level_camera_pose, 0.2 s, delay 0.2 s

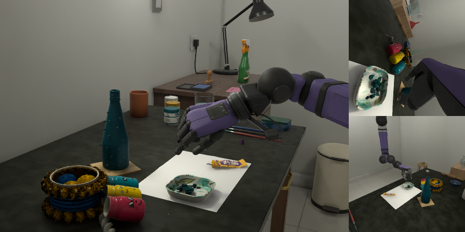R 38 296 789, -41 80 43, -85 -16 -50, 15, tips 15 24 122, 15 71 123, 7 36 87, -8 31 78, -18 32 71. Base. Camera 399, 1 27 96, 100 -3 0
R509574447459580543415484450015t500500500i500500500m500500500r500500500l500500500 B500500500

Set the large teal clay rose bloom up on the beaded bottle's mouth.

R511585444463576554418501443015r500500501l501500500
